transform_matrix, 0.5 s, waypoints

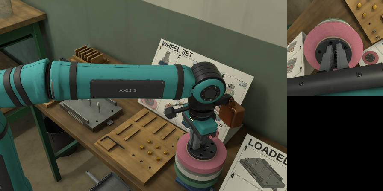R 367 -496 1007, 0 0 -100, 69 73 0, 9. Base. Camera -211 -608 1644, 70 34 -62, 44 -90 0
matrix: -0.728 0.685 -0.002 0.367 0.685 0.728 0.004 -0.496 0.005 0.002 -1.000 1.007; gripper: 0.009
base: 0.000 0.000 0.000

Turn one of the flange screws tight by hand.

matrix: 0.329 0.944 0.002 0.374 0.944 -0.329 0.002 -0.495 0.003 0.001 -1.000 1.007; gripper: 0.006
